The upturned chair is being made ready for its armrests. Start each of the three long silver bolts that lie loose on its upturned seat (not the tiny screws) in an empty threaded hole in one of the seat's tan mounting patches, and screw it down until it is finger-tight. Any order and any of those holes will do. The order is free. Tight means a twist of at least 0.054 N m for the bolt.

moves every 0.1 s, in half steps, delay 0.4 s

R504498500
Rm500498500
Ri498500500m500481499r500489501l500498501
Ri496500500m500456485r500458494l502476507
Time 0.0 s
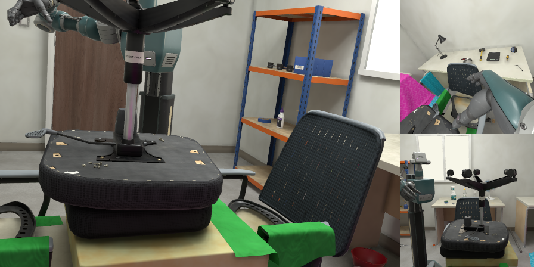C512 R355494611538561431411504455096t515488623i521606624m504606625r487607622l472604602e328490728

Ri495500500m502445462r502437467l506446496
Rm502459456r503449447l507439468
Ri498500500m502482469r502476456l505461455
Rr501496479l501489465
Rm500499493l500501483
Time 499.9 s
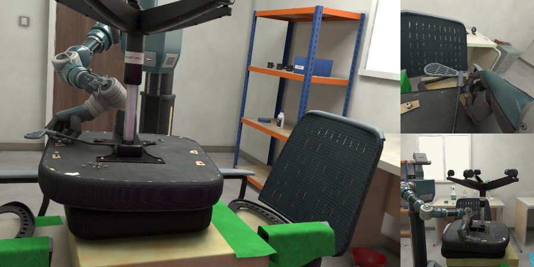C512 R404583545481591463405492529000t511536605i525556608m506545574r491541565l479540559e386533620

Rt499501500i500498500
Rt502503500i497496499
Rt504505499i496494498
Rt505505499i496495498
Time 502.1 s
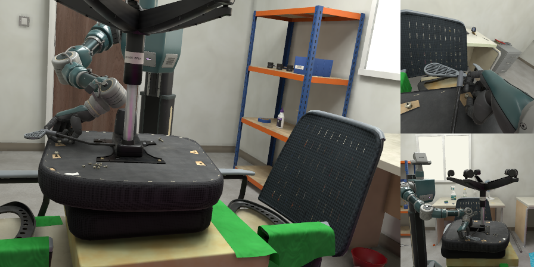C512 R404583545481591463405492529002t510535605i526559607m506545574r491541565l479540559e386533620

Rt501498501i498502500r500500501
hold
R502500501504500500500
R502500501509500499500i498500500
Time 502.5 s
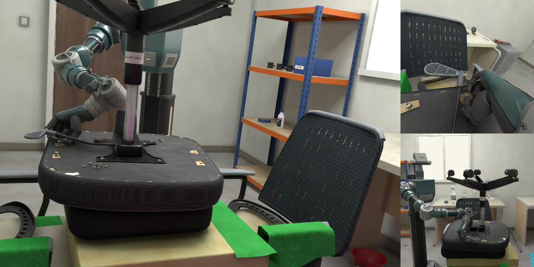C512 R404583545481591463405492529004t514534605i523561607m506544574r491541565l479540559e386533620

R502500501512500498500
R502500501512500497500
hold
R500500500
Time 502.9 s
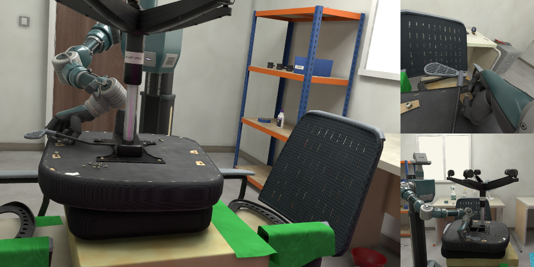C512 R404583545481592465405492529007t517532606i519563607m506544574r491541566l479539559e387533620

hold
hold
hold
Rt500503500i500496500
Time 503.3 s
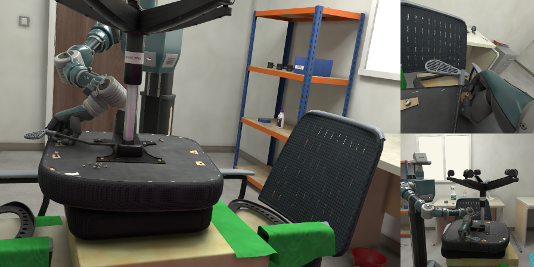C512 R404583546483594471404492528007t517532606i518563607m506544574r491541566l479539559e388532619

Rt500504500
Ri500495500
Rt500503500i500495500
Rt500497500i500495500
Ri500497500
Rt500500499i500499498r500500499
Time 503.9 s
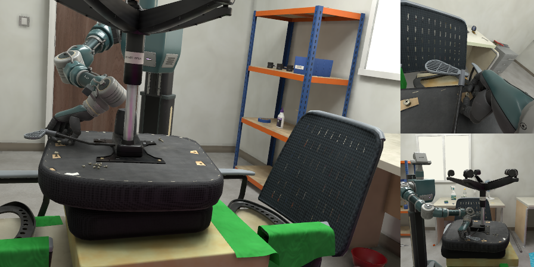C512 R404583545483594471404492528002t517534606i518560608m506544574r491541566l479539559e388532619

Rt501503499i501498498m500500497r499500497l500500498
hold
Rm500500497r500500497l501500497
Rt500502500i500497499m500500497r500500497
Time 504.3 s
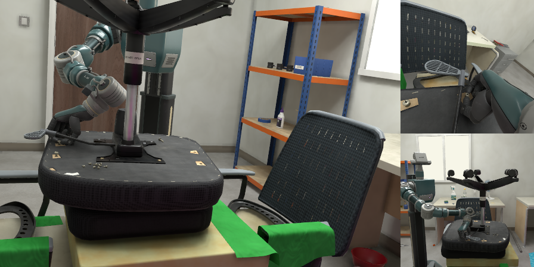C512 R404583545483594471404492528002t517533606i519556608m506544574r491541566l479539559e388532619

Rm500500497l501501498
Rm500500497r500501497l500501498
Rm500500497
Rt500503499l500501499
hold
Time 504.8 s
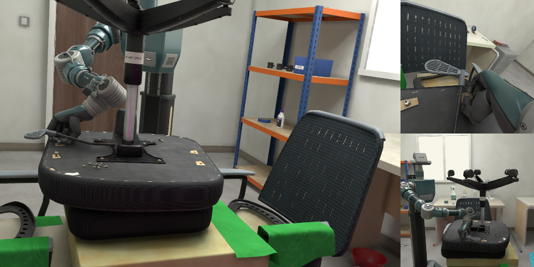C512 R404583545483594471404492528000t518535606i519556607m506544569r490540561l479539556e388532619

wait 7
Ri500498499m500500501r500500501l500500501
Rt500499500i500503500m500500502r500500502l500500502
Rt500498500i501505500m500500503r500500503
Rt497498500i503504500m500500503l500500502
Rt494499500i506501500m500500503r500499502
Rt491501500i507497500r500499502l501499502
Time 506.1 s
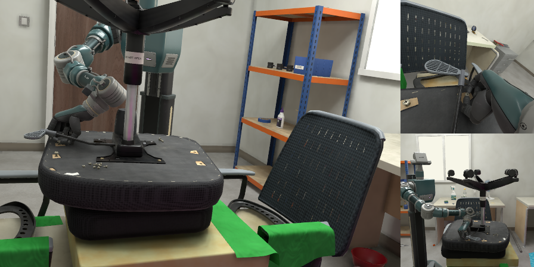C512 R404583545483594471404492528001t518534606i519558608m506544567r490541561l478541555e388532619

Rt492502500i506496500m500500502
Rt496503500i502496499r500500502
Rt501504500i498495499l500500501
Rt504506499i496494498m500500501
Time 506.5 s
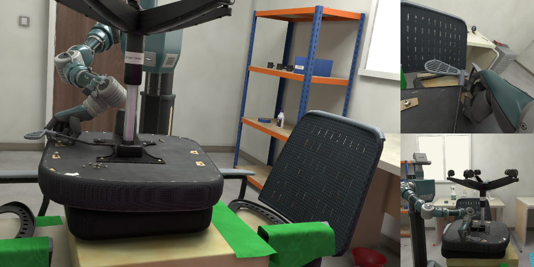C512 R404583545483594471404492528003t512534606i525559608m506544571r490540563l478540557e388532619

Rt505504499i497495499
hold
Rt504502499i498497499l500500501
Ri497497498m500500501r500500501
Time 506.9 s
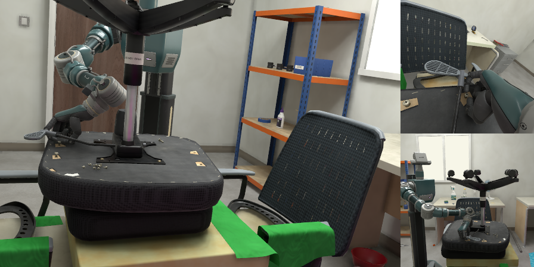C512 R404583545483594471404492528000t510538606i525554607m506544572r490540565l479540558e388532619

R502500501t505501499
Ri497497498
Rt506502499i497497498
hold
Rt505502499
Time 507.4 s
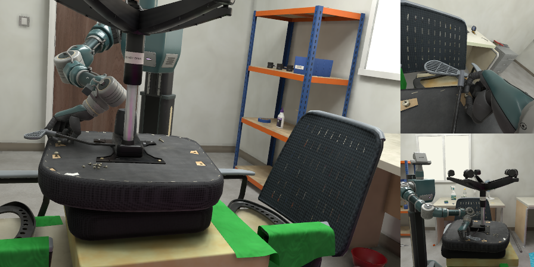C512 R404583546483594471404492528000t512538605i523555608m506543573r490540566l479540559e388532619

Rt503498500i499501500
Rt503497500i499504500
Rt503496500i499506500
Rt500497500i501505500
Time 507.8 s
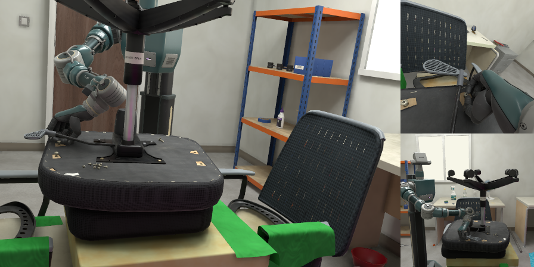C512 R404583546483594471404492528000t516537605i519555607m506543573r490540566l479540559e388532619

Rt495499500i504502500
R501498503t491501500i507498500
Rt491502500i508496500
Rt494503501
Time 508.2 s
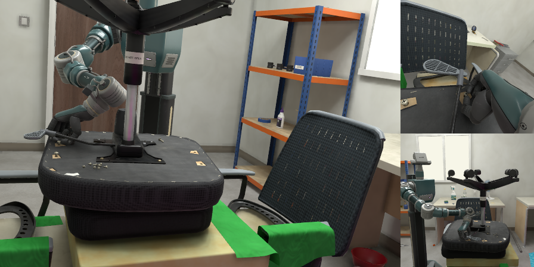C512 R404583545483594471404492528003t519533605i518559607m506544573r490540566l479540559e388532619

Rt499504500i500495499
Rt503506500i497494499
Rt505506499i496493499
Rt504503499i497496499
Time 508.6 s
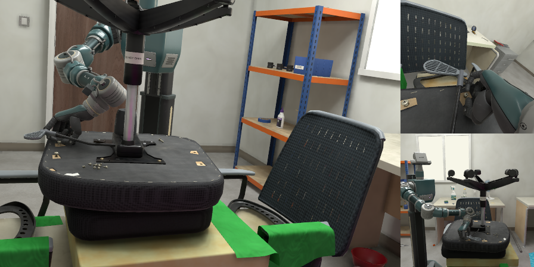C512 R404583545483594471404492528001t509535605i528557607m506544573r490540566l479540559e388532619

hold
Rt503501499i497498498
Rt504501499i497498498
Rt505501499i497498498
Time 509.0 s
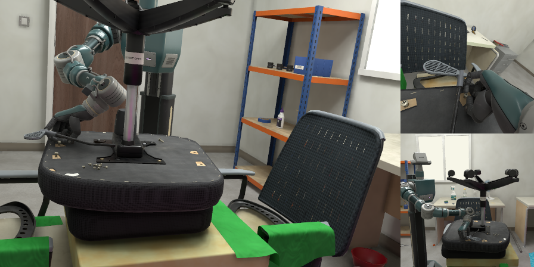C512 R404583545483594471405492528000t511539606i525553607m506544573r490540566l479540559e388532619

Rt505501499i497498499
Rt505501499i497498499
Rt505501499
Rt505501500
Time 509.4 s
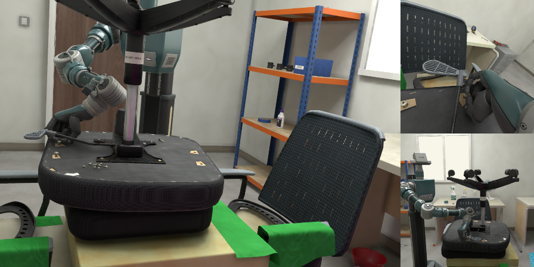C512 R404583546483594471404492528000t513538605i523554607m506544573r490540566l479540559e388532619

Rt503496502i499504501
Rt504494501i499507501
Rt503494501
Rt498498500i503503500
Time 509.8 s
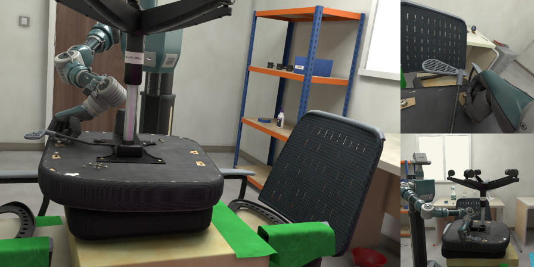C512 R404584546483594471404492528000t515538604i519554607m507543573r490540566l479540559e388532619

Rt493500500i507499500
Rt490502501i509497500
Ri506496500
Rt497503500i502496499
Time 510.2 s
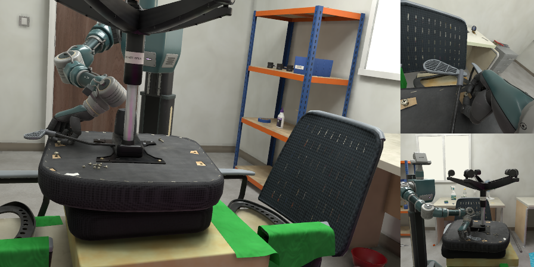C512 R404583545483594471404492528004t519533605i518560608m507544573r490540566l479540559e388532619

Rt501505499i497494498
Rt504506498i496494498
Rt504504499
hold
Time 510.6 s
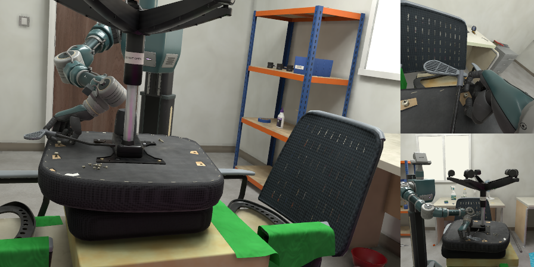C512 R404583545483594471404492528000t509535606i527557608m506544573r490540566l479540559e388532619

Rt503501500i497497499
Rt504501500i497498499
Ri497498499
Rt505501499i497498499
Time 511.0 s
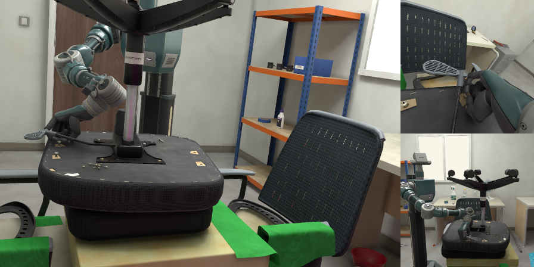C512 R404583546483594471404492528000t512539605i525553607m506544573r490540566l479540559e388532619

Rt505501499
Rt506501499i498498499
hold
Rt504496501i499502500
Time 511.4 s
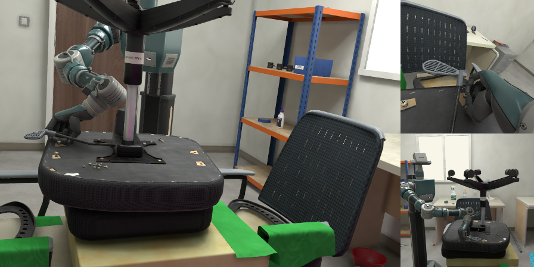C512 R404583546483594471404492528000t513539605i522554607m506544573r490540566l479540559e388532619

Rt504495501i499506500
Rt503494501i499507500
Rt499497500i501504500
Rt494499500i505501500
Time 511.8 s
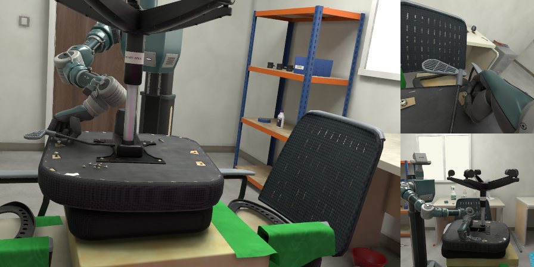C512 R404583546483594471404492528000t516539605i519554607m506544573r490540566l479540559e388532619

Rt491501500i508498500
Rt491502500i508497500
Rt495503500i504496500
Rt500504500i499494499
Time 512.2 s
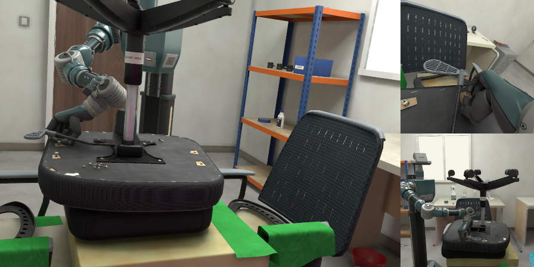C512 R404583545483594471404492528004t516533605i520560607m506544573r490540566l479540559e388532619

Rt503506500i496493499
Rt505505500
Ri497496499
hold
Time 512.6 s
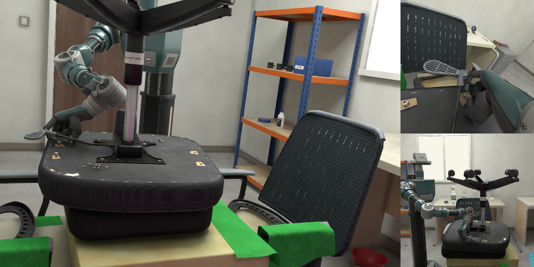C512 R404583545483594471404492528000t509535605i528557607m506544573r490540566l479540559e388532619

Rt503501499i497498498
Rt504501498
Rt505501498i497498498
Rt505501499i497498499
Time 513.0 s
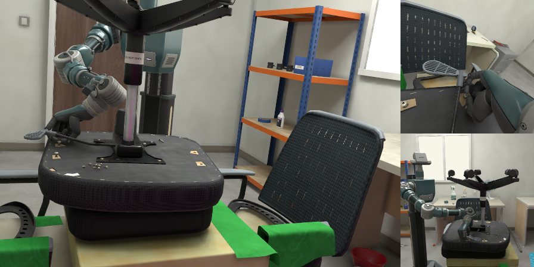C512 R404583546483594471404492528000t512539606i524553608m506544573r490540566l479540559e388532619

Rt505501500
Rt505501500
R501498498t504497501i499502501
Rt504496501i499505501
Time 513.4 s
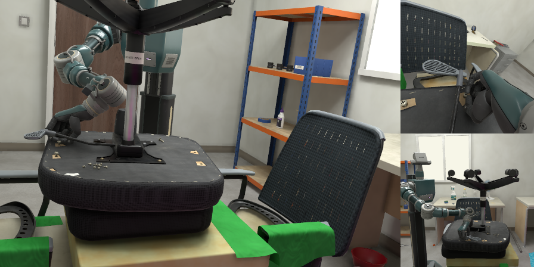C512 R404583546483594471404492528000t514538605i521554607m506544573r490540566l479540559e388532619

Rt504495501i499507501
Rt501497500i500505500
Rt496498500i504502500
R501498503t492500500i508499500
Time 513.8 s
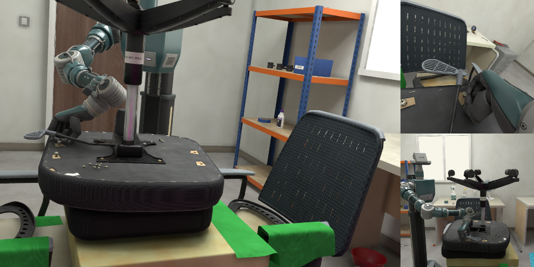C512 R404583546483594471404492528000t516537605i519555607m506544573r490540566l479540559e388532619

Rt490502500i508497499
Ri505496499
Rt498504500i501495499
Rt502505500i497494499
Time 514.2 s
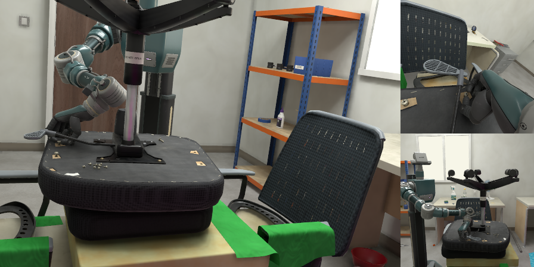C512 R404583545483594471404492528004t516533606i521560608m506544573r490540566l479540559e388532619

Rt504506499i496494499
Rt504504499
R502500501
Rt503501500i497498499
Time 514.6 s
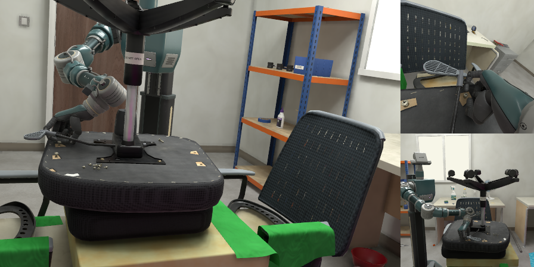C512 R404583545483594471404492528000t509537606i526555607m506544573r490540566l479540559e388532619

Rt504500499
R502500501t505500499i497498498
Rt505500499i497498498
Rt505501500
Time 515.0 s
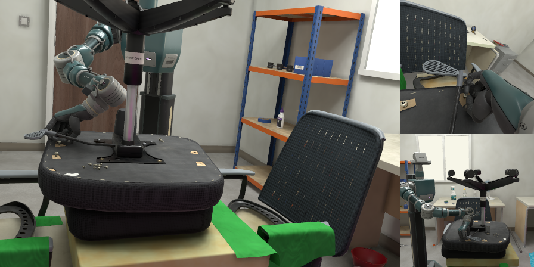C512 R404583546483594471404492528000t512539605i524553607m506544573r490540566l479540559e388532619

Rt505501499i498498499
Rt505501500
Rt503496501i499504501
Rt504495501i499507501
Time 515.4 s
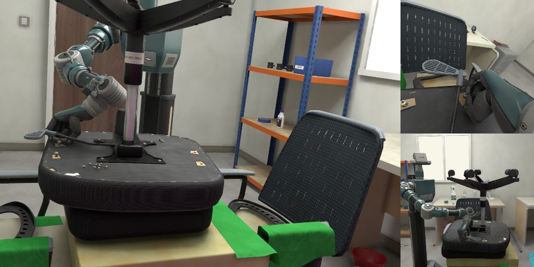C512 R404583546483594471404492528000t514538605i520554607m506544573r490540566l479540559e388532619

Rt503495501
R500498500t499497500i502504500
Rt494500500i506500500
R501498503t491501500i509497500
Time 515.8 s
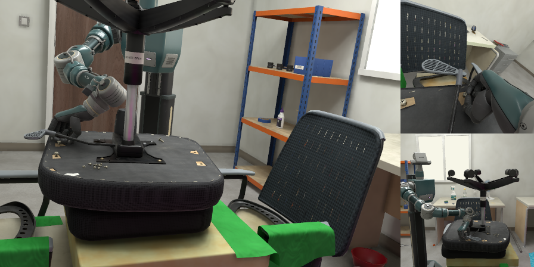C512 R404583546483594471404492528000t517535605i519557607m507544573r490540566l479540559e388532619

Rt491502500
Rt496503501i503496500
Rt501505500i498495499
Rt504506499i496493498
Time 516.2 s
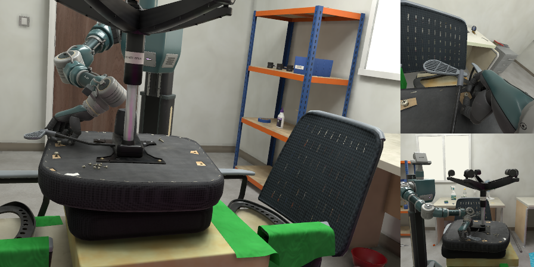C512 R404583545483594471404492528003t513533605i524559607m506544573r490540566l479540559e388532619

Rt504505499
hold
Rt503502500i498497499
Rt503501499
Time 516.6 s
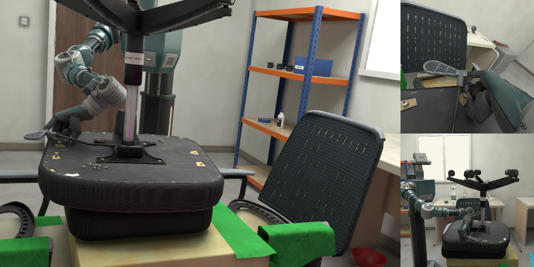C512 R404583545483594471404492528000t511538605i526554607m506544573r490540566l479540559e388532619

Rt503501499i497498499
Rt503501499
Rt503501499
Rt503501500i498498499
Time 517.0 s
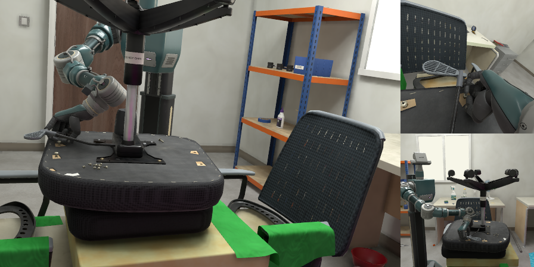C512 R404583546483594471404492528000t512539606i524553607m506544573r490540566l479540559e388532619

Rt503501500
Rt501497501i499502500
Rt501496500i501504500
Rt500495500i502506500
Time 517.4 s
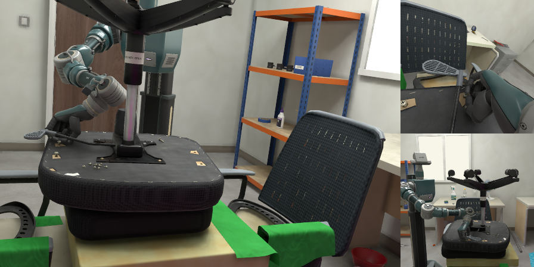C512 R404583546483594471404492528000t513538605i522554607m506544573r490540566l479540559e388532619

Rt499497500i503504500
Rt497499501i504501500
Rt495500501i505498500
Rt494501500
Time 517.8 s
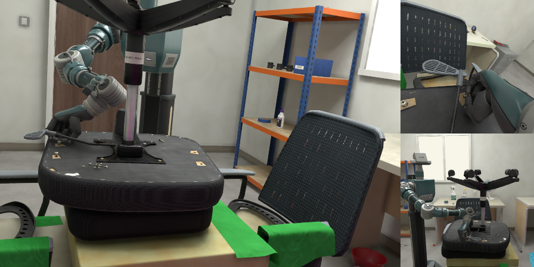C512 R404583545483594471404492528001t514535605i522558607m506544573r490540566l479540559e388532619

Rt496501500i501497500
Rt500503500i498496500
Rt504505500i497494499
Rt505506499i496494498
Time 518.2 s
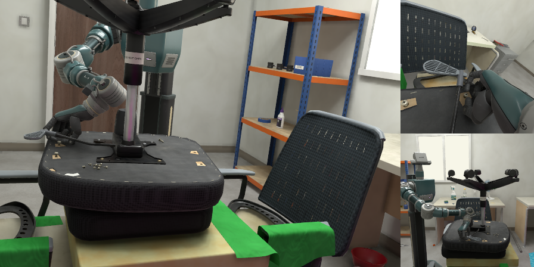C512 R404583545483594471404492528001t510535606i527558607m506544573r490540566l479540559e388532619

Rt504504499
Ri498497499
hold
Rt502501500
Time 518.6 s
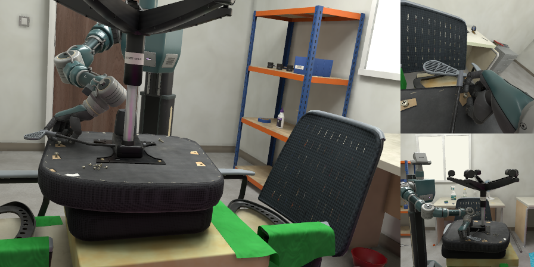C512 R404583545483594471404492528000t511538606i526554607m506544573r490540566l479540559e388532619

Ri498497499
Rt503501499
Ri498498498
hold
hold
